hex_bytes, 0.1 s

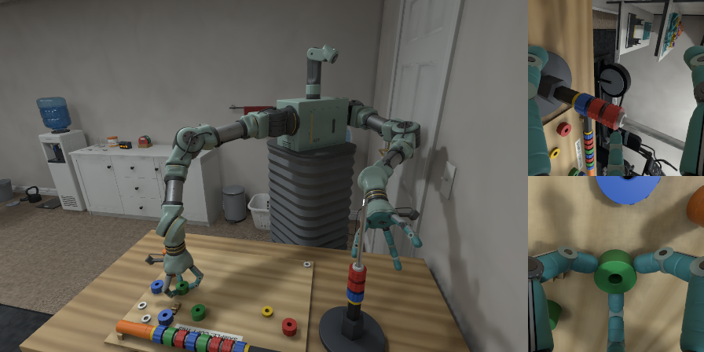R -293 650 693, 0 100 0, 50 0 86, 40, tips 0 -29 133, 25 14 133, -24 14 133. L 298 429 552, -10 50 -86, 45 -75 -48, 142, tips 0 82 147, 71 -41 147, -71 -41 147. Base. Camera 671, -1 35 94, 100 4 0

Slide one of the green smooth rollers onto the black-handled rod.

800800800800800800C0B8007E28037EB7F28018187EB7FD800800800800800800000800800800800800800800800800800800800
